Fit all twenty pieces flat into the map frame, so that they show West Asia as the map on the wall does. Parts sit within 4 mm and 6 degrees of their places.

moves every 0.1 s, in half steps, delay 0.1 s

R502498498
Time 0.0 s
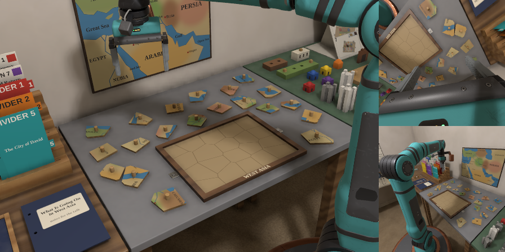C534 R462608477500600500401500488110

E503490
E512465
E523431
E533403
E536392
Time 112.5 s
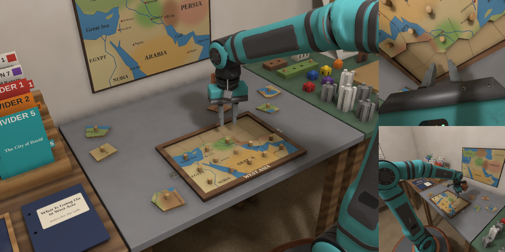C534 R517667506500600500401500484028

R521498682
R522498684
R521498685502504500500
R521498685
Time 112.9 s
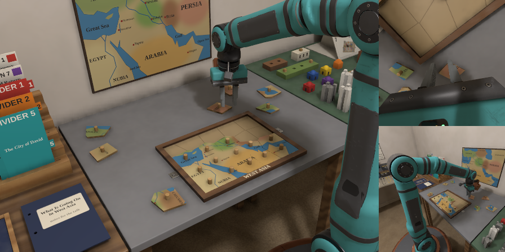C534 R520667535500600499401500486028

R520498685
R519502672502502498500
R516510649502502498500
R513514615
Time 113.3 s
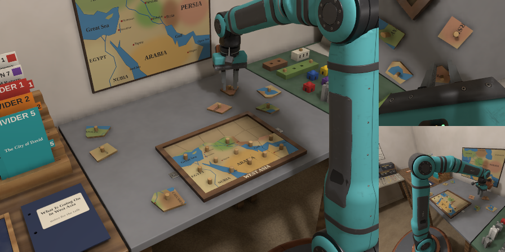C534 R523667563500600499401500487028

R508514576502502500500
R506510545
R503508521
hold
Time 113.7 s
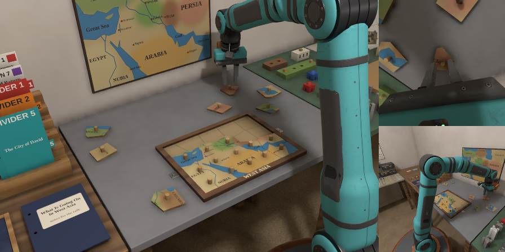C534 R524669575500600500401500488028

hold
hold
R500498498
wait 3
R500514500
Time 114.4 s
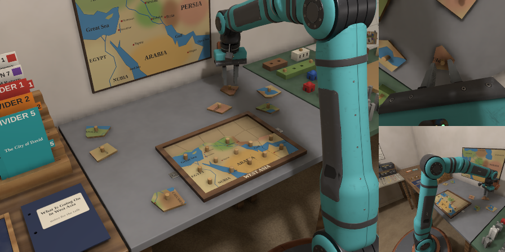C534 R524670576500600500401500488028

R498528502
R498534502
R500528500
hold
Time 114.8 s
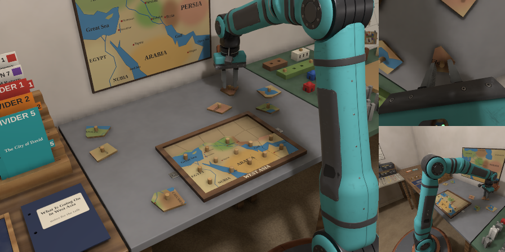C534 R524674576500600500401500488028

hold
R502502498
R500500498500500500472
hold
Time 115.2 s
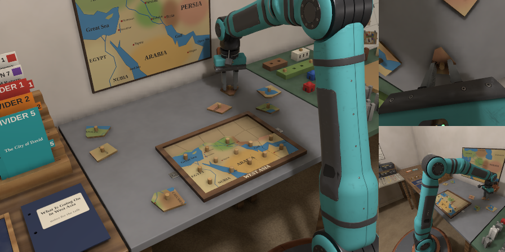C534 R524676576500600500401500488028

hold
hold
hold
hold
hold
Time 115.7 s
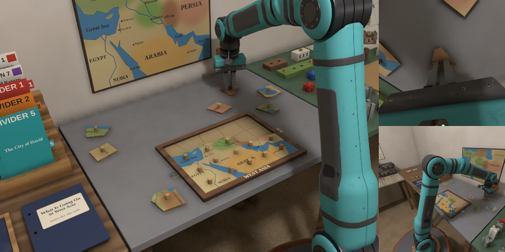C534 R524676576500600500401500488011

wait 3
R502470500
R502444496500498500500
R504432482500494500500
R505438458500486500500
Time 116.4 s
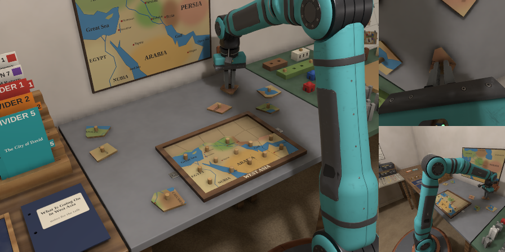C534 R524673576500600500401500488010

R509458416500470500500
R512476378500456500500
R514488350500446500500
R514494337500442500500
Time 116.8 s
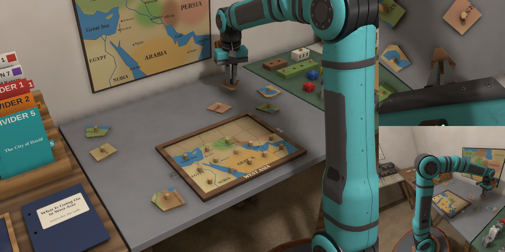C534 R525666566500600500403500476010

R516498332500440500500
R515498331499440502500
R516498332499440502500
R516498333497440501500
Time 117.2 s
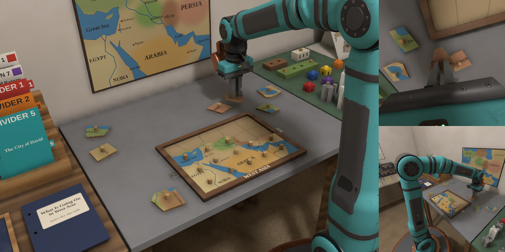C534 R527665541500600501415501447010

R516498332498440499500
R516500335499442499500
R515510353500448500500
R512520379498456501500
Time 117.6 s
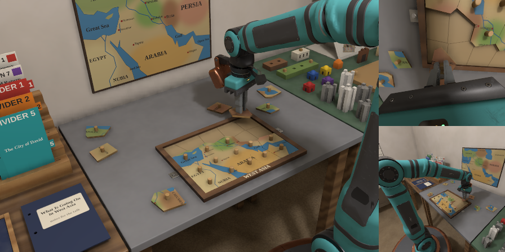C534 R529665515500600501437501422010

R508524414498470501500
R506524445498480501500
R503518469
R503514485
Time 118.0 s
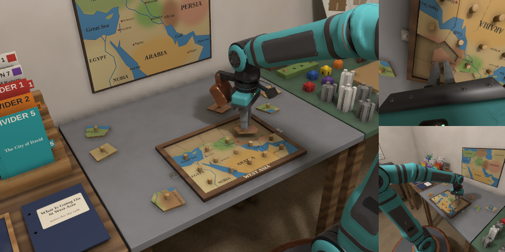C534 R530669499500600500453500411010

R502508495
R499504498
hold
hold
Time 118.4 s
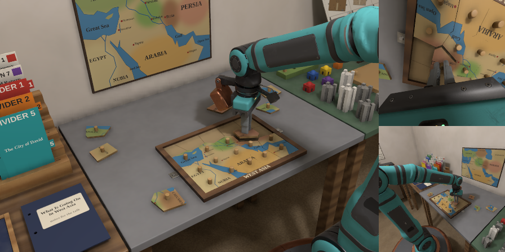C534 R531671498500600500455500411010

hold
R501502497
R503508496
R503514496
R501516497
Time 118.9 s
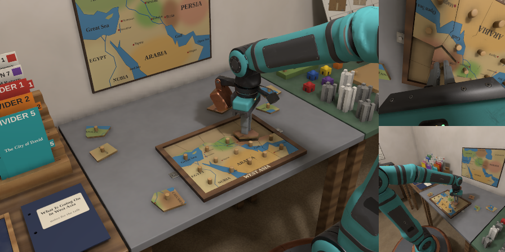C534 R531671497500600500455500411010

R500516496
R501512493
hold
R500502496
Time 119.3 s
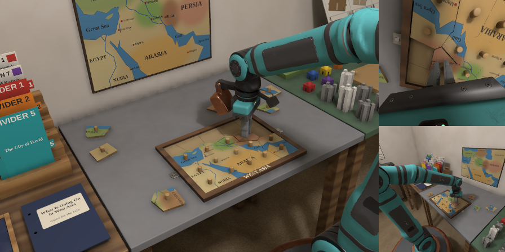C534 R531674497500600500455500411010

hold
hold
R499500498500500500512
hold
hold
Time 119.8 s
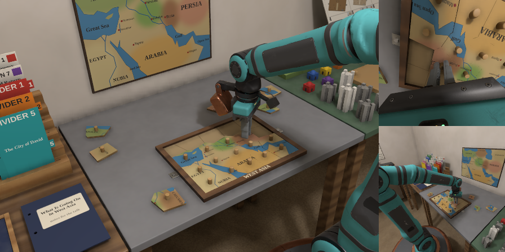C534 R531674497500600500455500411010

hold
R501486497500500500506
R502466499
R499454507
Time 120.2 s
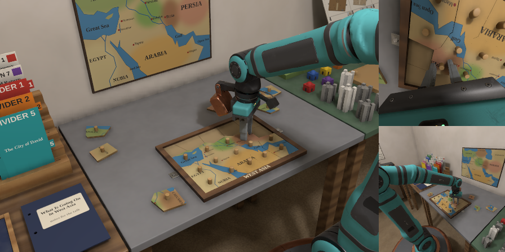C534 R531675497500600500455500411028

R493452521
R481464552
R467478590
R455490621500502500500
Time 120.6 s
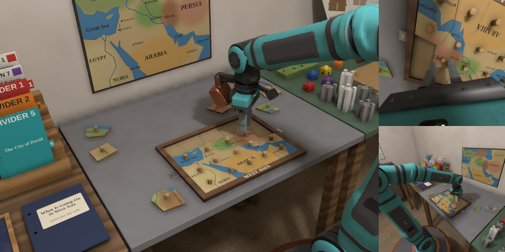C534 R530668499500600500455500411028

R449496639
R445498644
R446498646502504499500
R450502635
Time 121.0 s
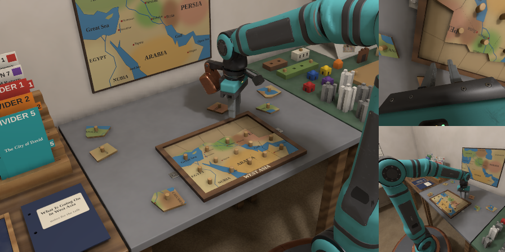C534 R522667519500600499455499411028

R458510619
R468514589
R478514561
R489510535
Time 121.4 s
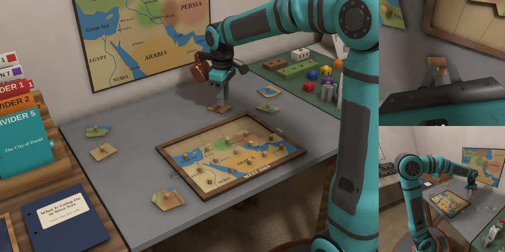C534 R515668539501600500453500412028

R495508516
hold
hold
hold
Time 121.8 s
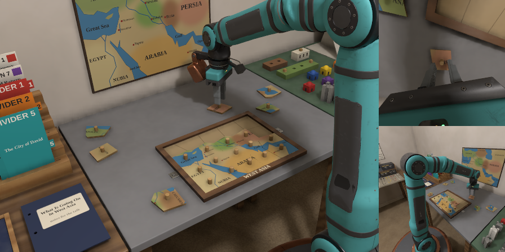C534 R513670543501600500453500412028

hold
R500514500
R500528500
R500534500
R500528500
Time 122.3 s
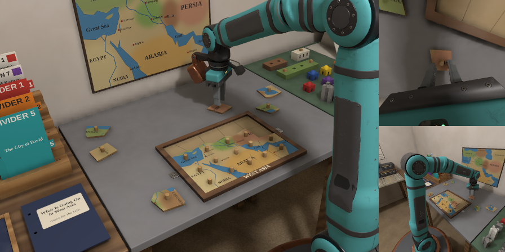C534 R513672544500600500453500412028

R502516499
R502508499
hold
R502500499500500500472
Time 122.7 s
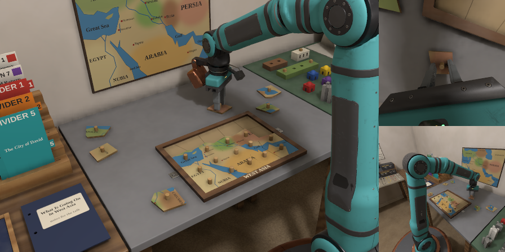C534 R513676544500600500453500412028

hold
hold
hold
hold
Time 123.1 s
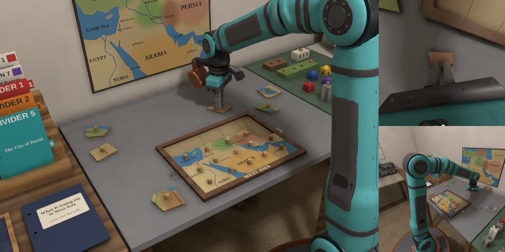C534 R513676544501600500453500412011

hold
R501470497
R503444496
R512432485501504502500
R525438466501510502500
R548458436501518502500
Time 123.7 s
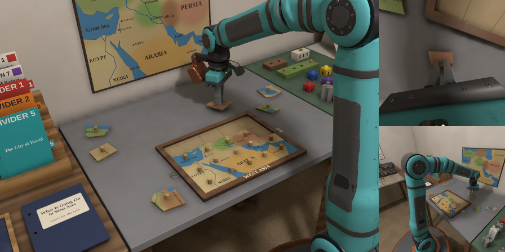C534 R513670543501600500453500412011

R568476408500526500500
R584488386500530500500
R592494376500534500500
R595498373499534498500
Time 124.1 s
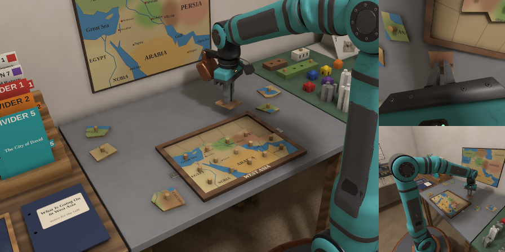C534 R522665532500600501443500418011

R593502374497534500500
R582512389499530498500
R568522408500526500500
R547524433500518500500
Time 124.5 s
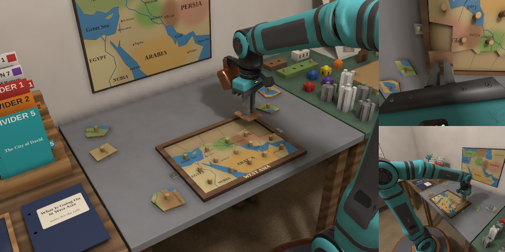C534 R536666513500600500429500429011

R531522458500512500500
R516518476
R508514488
R504510495
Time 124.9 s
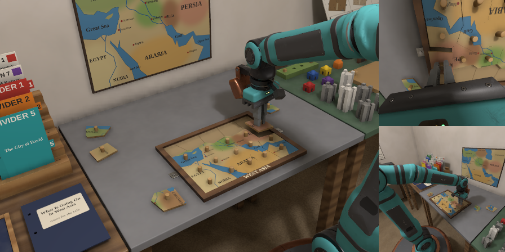C534 R542670504500600500424500436011

hold
R501500498
hold
hold
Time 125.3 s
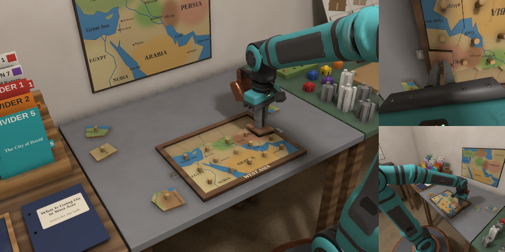C534 R542671504500600500423500436011

hold
R501502498
R501508498
R500514497
R500516497
R501516496
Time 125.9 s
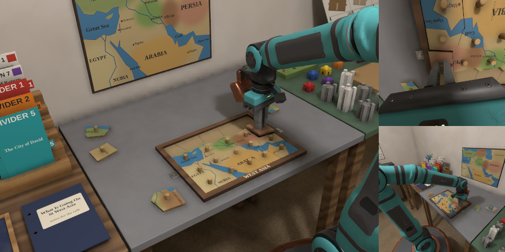C534 R542672504500600500423500436011

R503512497
R503506497
hold
hold
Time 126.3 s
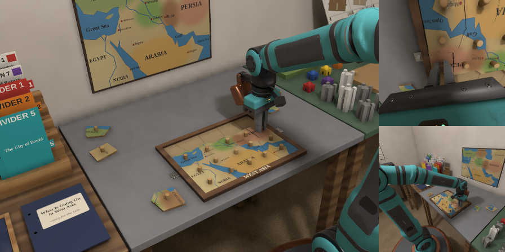C534 R543674504500600500423500436011

R501500498500500500512
hold
hold
hold
